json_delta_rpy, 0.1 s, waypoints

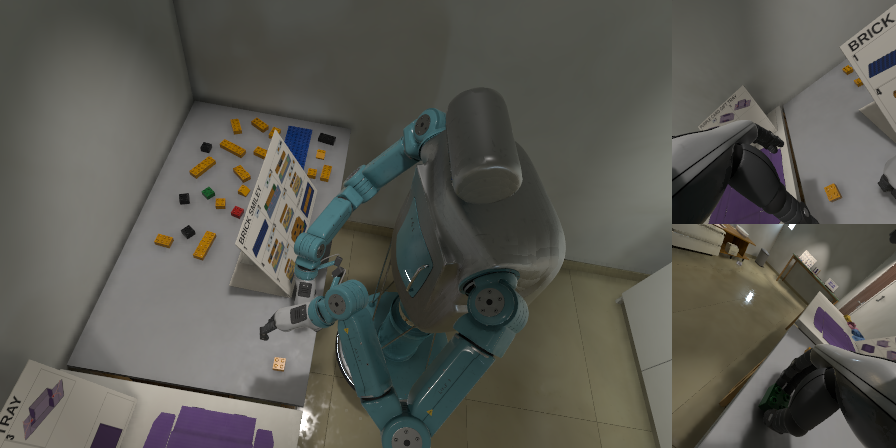R 401 38 21, 0 0 -100, 26 97 0, 31, tips 15 21 124, 21 68 126, 4 66 126. L 456 171 247, 0 0 -100, -100 0 0, 96, tips 15 12 123, 21 -106 124, 4 -106 125. Base. Camera 502 516 1232, -16 -53 -83, -99 12 11

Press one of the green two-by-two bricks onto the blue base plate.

{"right": {"position": {"x": 0.1, "y": 0.0, "z": 0.2}, "grip": 0.13, "thumb": {"thumb_x": 1.0, "thumb_y": 17.6, "thumb_z": -4.0}, "index": {"index_x": -0.2, "index_y": -10.9, "index_z": -3.0}, "middle": {"middle_x": 0.0, "middle_y": -2.7, "middle_z": -2.4}}, "left": {"position": {"x": 0.4, "y": 0.1, "z": -0.2}, "rotation": {"roll": 0.1, "pitch": -0.2, "yaw": 0.0}}, "base": {"forward": -0.2, "left": -0.2, "turn_left": 0.0}}
